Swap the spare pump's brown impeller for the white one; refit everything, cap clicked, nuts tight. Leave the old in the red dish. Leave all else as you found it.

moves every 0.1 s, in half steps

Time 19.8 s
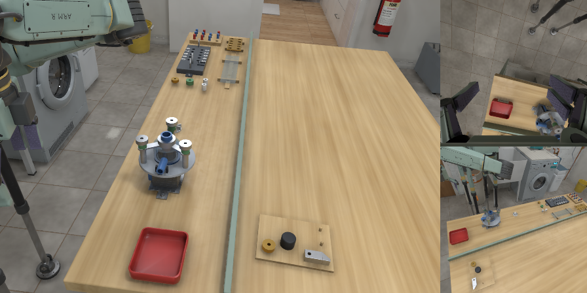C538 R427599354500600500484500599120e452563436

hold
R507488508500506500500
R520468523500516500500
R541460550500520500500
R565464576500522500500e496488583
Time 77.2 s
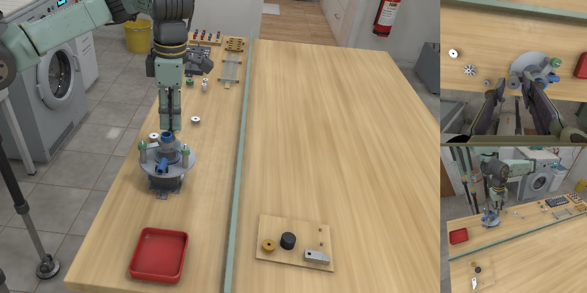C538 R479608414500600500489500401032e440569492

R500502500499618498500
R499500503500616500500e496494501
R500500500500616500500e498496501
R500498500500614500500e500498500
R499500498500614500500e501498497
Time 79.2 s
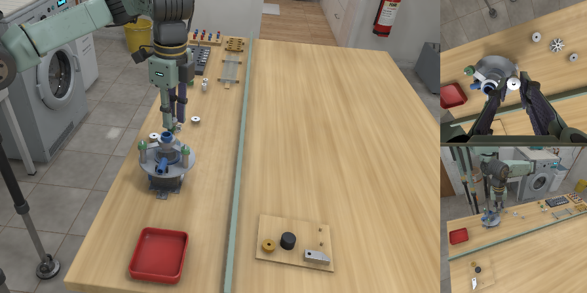C538 R480608414500600500535500593023e440571492

R500500500500408500500
R500498500500388500500
R500500500500382500500
R500498500500380500500
R499498498500380500500e491482499
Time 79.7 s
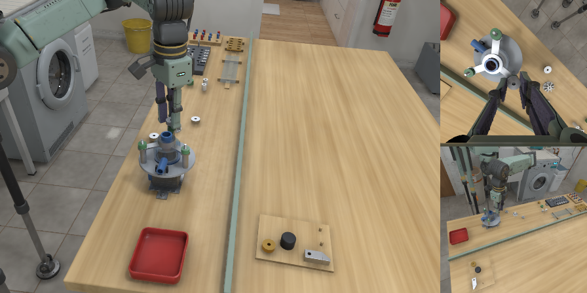C538 R480608414500600500436500577023e436561493

R499498498500384500500e497494499
R499498498500382500500e502502499
R499498498500382500500e499496498
R499498498500382500500e502504499
R499498498500382500500
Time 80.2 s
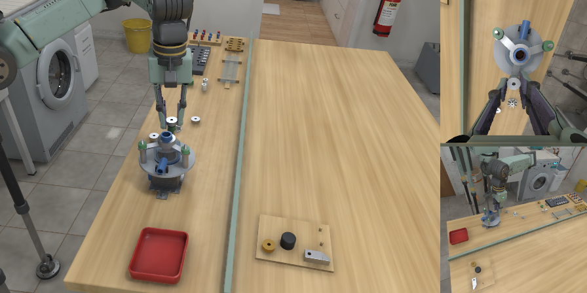C538 R480608415500600500403500478023e436560493

R499498498500380500500e500500500
R499498498500382500500e504508501
R499498498500382500500e504506499
R499498498500382500500e500500500
R501498497498380501500e498498501
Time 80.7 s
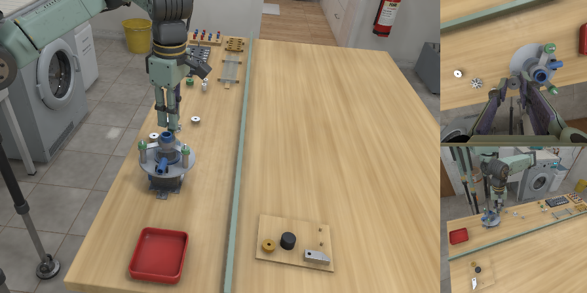C538 R479608415500600500477500403023e436560492

R501498497498382501500e500500500
R501498497500384500500e500500500
R501498497500384500500e503506501
R502498499500380500500e498498501
R502498499500384500500e500500500
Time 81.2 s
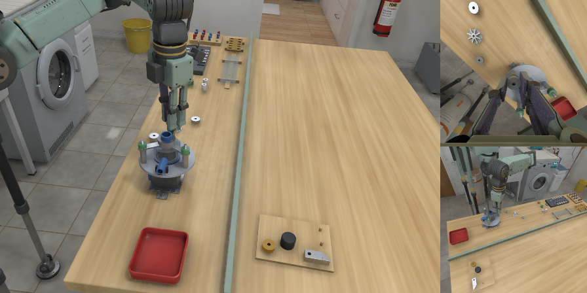C538 R479608414500600500576500435023e436560492

R502498499500382500500e498496501
R502498499500380500500
R500498500500390500500
R500500500500432500500
hold
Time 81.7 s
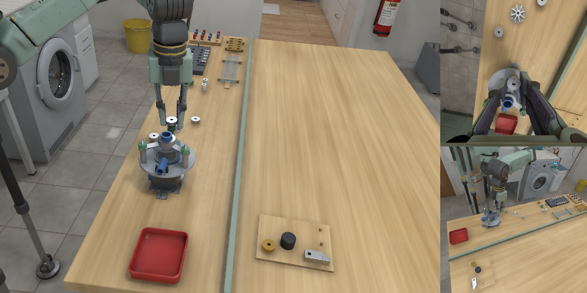C538 R479608414500600500599500516023e433554492

hold
R500500500500500500500
hold
R500500500500500500510
R500500500500500500509
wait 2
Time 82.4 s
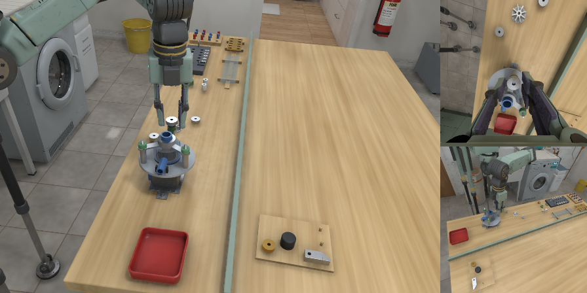C538 R479608414500600500599500516032e433554491

R500500500500508500500
R500500500500550500500e512524505
R500500500500594500500
R500500500500614500500
R500500500500618500500
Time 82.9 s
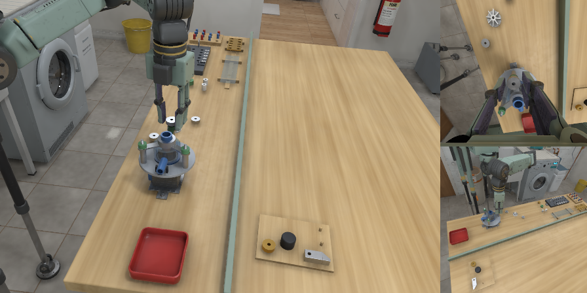C538 R479608414500600500591500460032e436561492

R500500500500618500500e519542500
R500500500500616500500
R500500500499620498500e512526498
R500500500499618498500e504508499
R500500500500616500500
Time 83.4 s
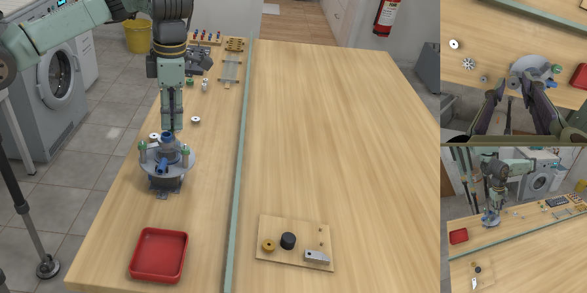C538 R479608414500600500505500400032e439568493

R500500500500618500500e499496498
R500502500500618500500
R500500500500616500500e498494501
R500500500500620500500
R501500502499618498500e496492501
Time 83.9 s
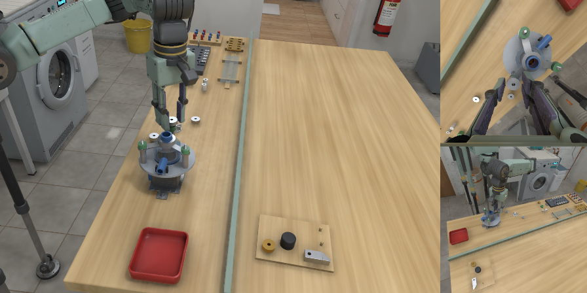C538 R480608414500600500412500452032e440569492

R500502500500616500500e498496501
R500498500500618500500e499496498
R499500498500620500500e500502500
R500500500500620500500e502504499
R500500500500618500500e500498500
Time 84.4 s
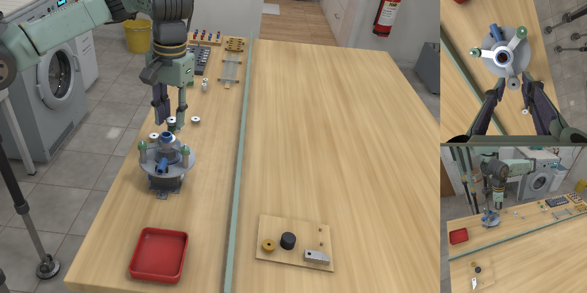C538 R479608414500600500417500556032e440569492

R500500500500618500500e499500503
R500500500500620500500e497498503
R500500500500618500500e502506499
R501500502500620500500e498496501
R500500500500618500500
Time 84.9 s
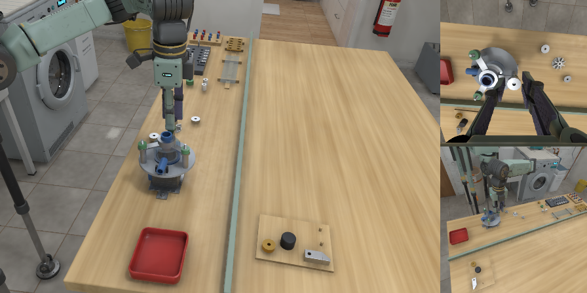C538 R480608414500600500514500599032e439569492

R500500500500616500500e508520499
R500502500500612500468
R500500500500570500500
R499500498500522500500
hold
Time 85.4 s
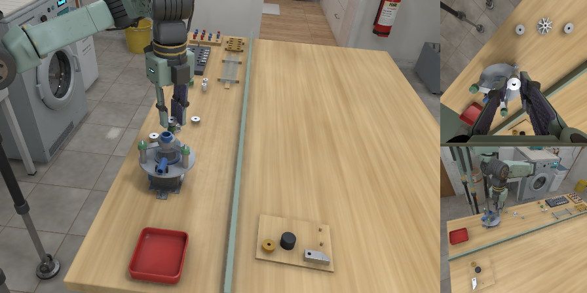C538 R479608414500600500577500564024e441573492

R502500499500492500500
R502500499500452500500
R502500499500406500500
R500500500500384500500
R500500500500382500500
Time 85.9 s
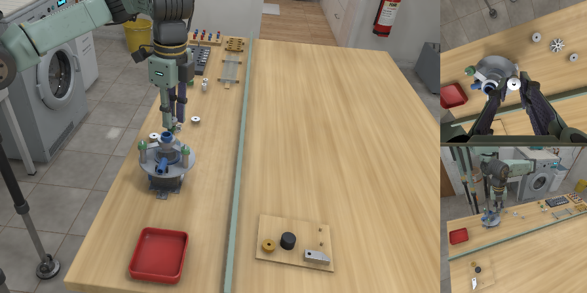C538 R479608414500600500530500595023e440569492

R500500500500382500500
R500500500500382500500e479454499
R500498500500382500500e485466499
R500498500500382500500e496488499
R500498500500384500500e499496498
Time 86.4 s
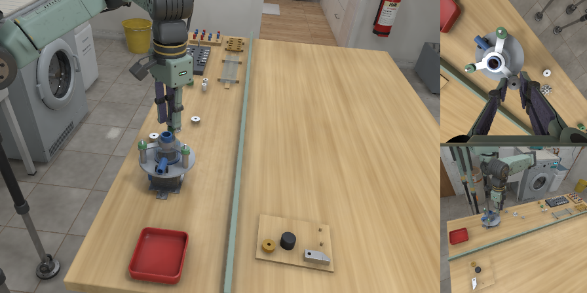C538 R480608414500600500428500569023e436560493

R500498500500384500500e499496498
R500498500501382502500e499496498
R498500501501382502500e499498498
R497500499500382500500e504506499
R497498499500382500500e500500500
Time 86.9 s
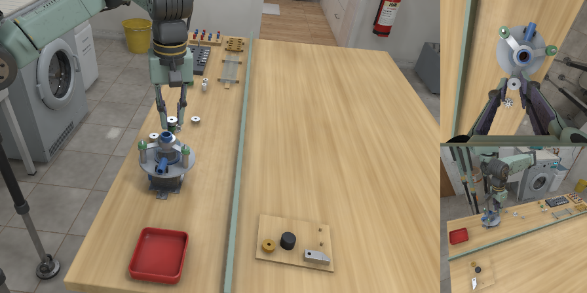C538 R480608414501600500406500467023e436560493

R499498498500382500500e502502499
R499498498500384500500e497496499
R499498498498380501500e500500500
R499500498498382501500e499496498
R499500498500382500500e504504499
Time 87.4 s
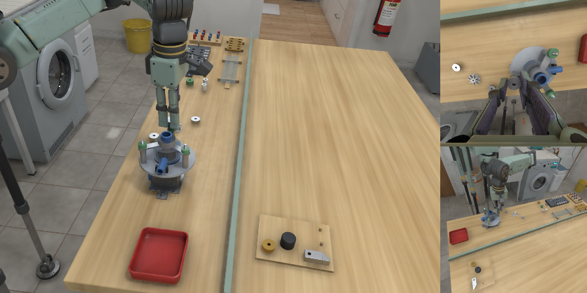C538 R480608415500600500488500401023e435559492

R499500498498382501500e500500500
R499498498498382501500e502504499
R501498497500384500500e502502499
R501500497500384500500e502504499
R501500497500380500500
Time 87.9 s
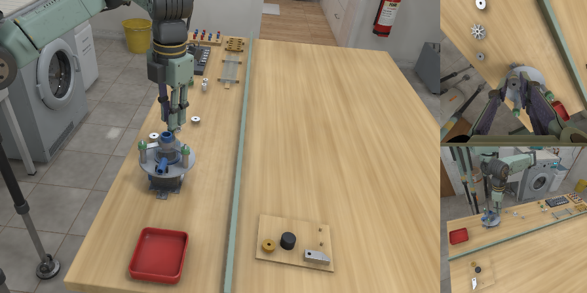C538 R479608415500600500583500445023e436560492

R501500497500382500500e496492499
R502500499500388500500e498496501
R502500499500432500500
hold
hold
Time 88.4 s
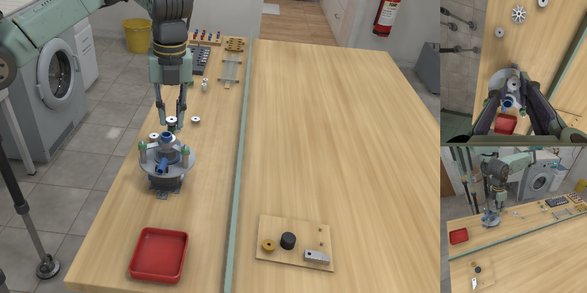C538 R479608414500600500599500516023e435558492

hold
R502500499500500500510
R502500499500500500509
hold
hold
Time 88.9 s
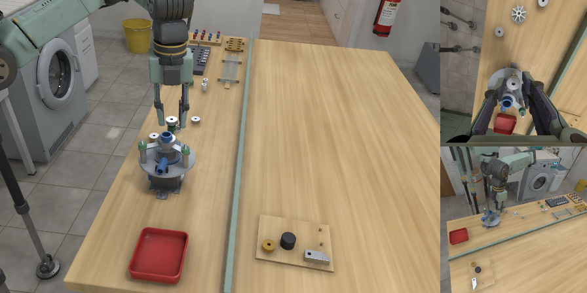C538 R480608414500600500599500516032e435558492

R500498500500524500500
R500500500500566500500
R500500500500596500500e518540505
R500502500500604500500
R500502500500602500500
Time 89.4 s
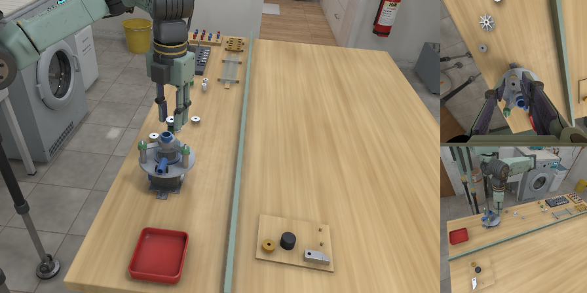C538 R480608414500600500586500448032e438564492

R500500500500604500500
R500500500500606500500e508520499
R500500500500604500500e502504499
R500500500500604500500
R500500500500602500500e496494501
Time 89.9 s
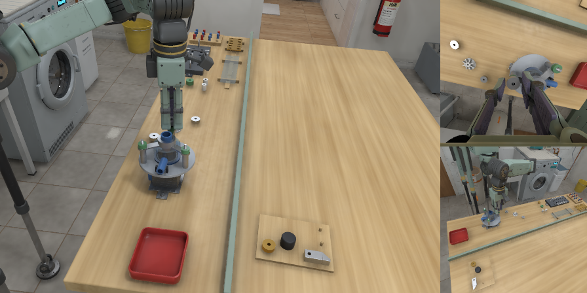C538 R480608414500600500504500400032e440569492

R500500500500606500500
R498498501500604500500e501502502
R500500500500606500500e499498503
R500502500499604498500
R500500500500606500500e496494501
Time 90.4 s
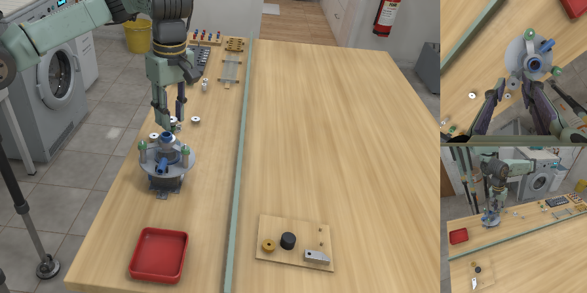C538 R479608414500600500419500442032e440569492

R500500500500604500500
R500500500500578500468
R500502500500538500500
hold
hold
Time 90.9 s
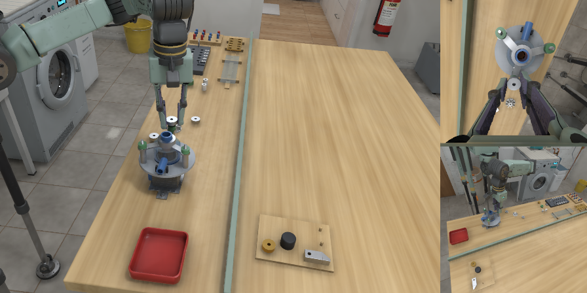C538 R480608414500600500401500484024e440570492

R497498499500476500500
R497498499500432500500
R498496501500400500500
R498496501500388500500
R497496499500388500500
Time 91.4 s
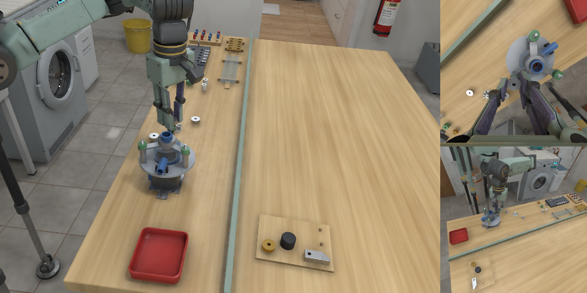C538 R480608415500600500438500421023e438564493

R499496498500388500500
R499494498500388500500e493484498
R499494498498388501500e497494499
R499494498498388501500e500500500
R499494498500390500500e497494499
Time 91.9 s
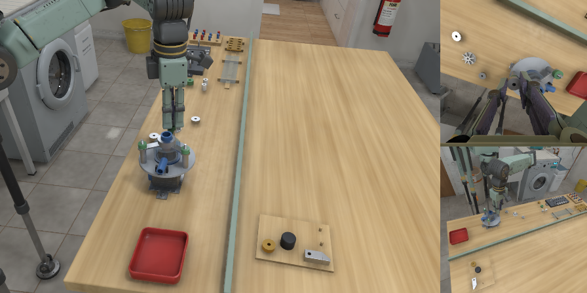C538 R480608415500600500538500408023e435560492

R499492498500388500500e502502499
R499492498500392500500e499496498
R501492497500390500500e501500497
R499496498500390500500e497492499
R500500500500414500500
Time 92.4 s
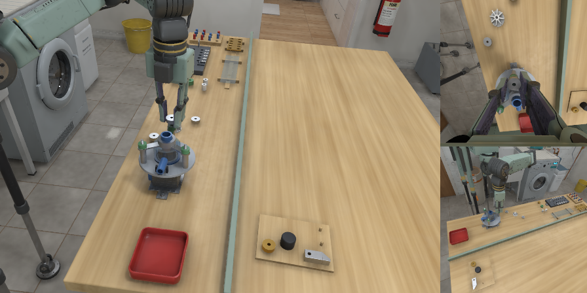C538 R479607414500600500599500483023e435559492

R500500500500458500500
hold
hold
R503478501500502500500
R508460510499504498500
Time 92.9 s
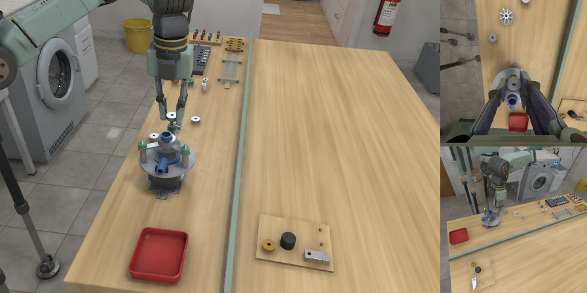C538 R480604415500600500600500493023e434556492

R521462537499510498500
R536478566500514500500
R551494591501516502500
R559508603500520500500e488532535
R560520607502520499500e490538535
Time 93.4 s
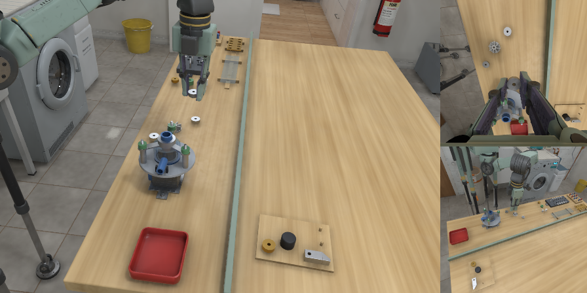C538 R492601436500600499598500478023e430559498

R559534605502520499500
R554552596502520499500
R549570587501520497500
R540590571501522497500
R530604553501520497500
